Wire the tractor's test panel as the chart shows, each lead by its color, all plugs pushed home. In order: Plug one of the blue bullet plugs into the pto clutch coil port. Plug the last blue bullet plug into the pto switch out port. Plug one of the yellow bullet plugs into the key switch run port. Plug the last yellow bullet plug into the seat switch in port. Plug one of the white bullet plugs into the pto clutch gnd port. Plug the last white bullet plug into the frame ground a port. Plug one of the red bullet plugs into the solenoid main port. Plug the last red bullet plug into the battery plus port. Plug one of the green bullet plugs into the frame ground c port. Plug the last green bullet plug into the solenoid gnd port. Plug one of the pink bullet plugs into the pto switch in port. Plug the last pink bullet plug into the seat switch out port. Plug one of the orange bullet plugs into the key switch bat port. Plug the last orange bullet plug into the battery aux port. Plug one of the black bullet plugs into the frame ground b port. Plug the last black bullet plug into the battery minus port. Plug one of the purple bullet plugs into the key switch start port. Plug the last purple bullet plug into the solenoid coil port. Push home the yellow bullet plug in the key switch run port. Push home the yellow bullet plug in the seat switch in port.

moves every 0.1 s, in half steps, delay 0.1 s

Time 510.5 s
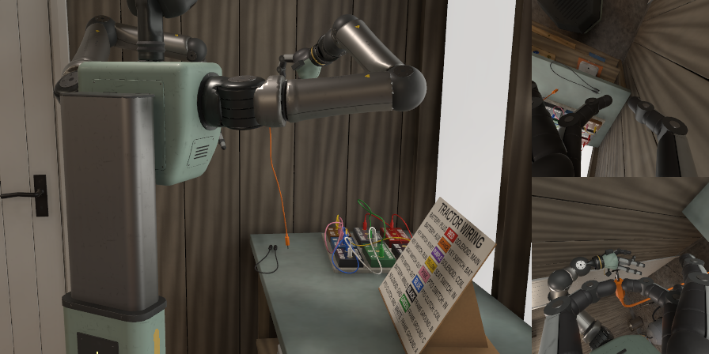C511 R511509681440547564543587476005t500486628i523583643m500509631r477582643e573509568 L450563718505600507456496590021t500520645i523397629m500481647r477397629e375474702

hold
hold
hold
hold
hold
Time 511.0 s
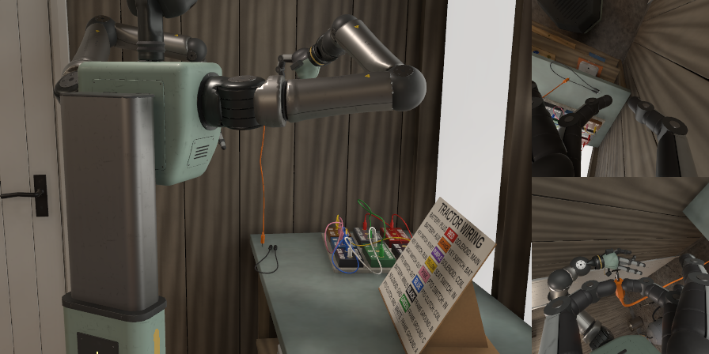C511 R511509681440547564543587476005t500486628i523583643m500509631r477582643e573509568 L450563718505600507456496590021t500520645i523397629m500481647r477397629e375474702

hold
hold
B500500496
B500501489
B501501481
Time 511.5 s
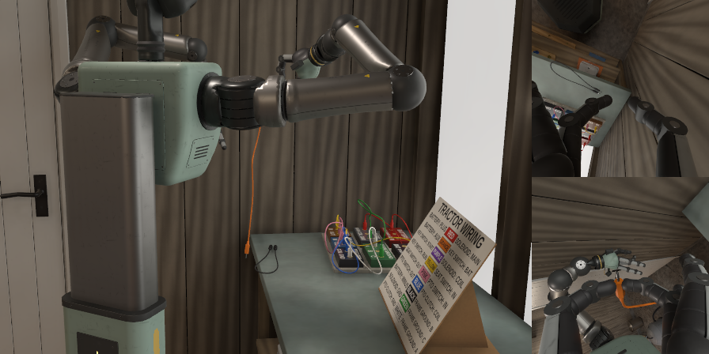C511 R512509680441547565543587475005t500486628i523583643m500509631r477582643e572509566 L452563718505600507457496590021t500520645i523397629m500481647r477397629e376474703

B502502473
B502502464
B502503456
B502503449
B502503443
